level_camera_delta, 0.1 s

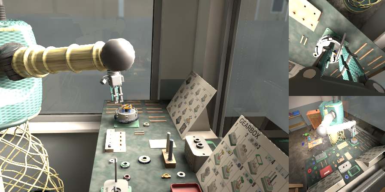R -139 494 1338, 12 99 5, -41 0 91, 26. Base. Camera 640, 1 33 94, 100 -3 0

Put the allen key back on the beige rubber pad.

R500500501500500500474 B500500500
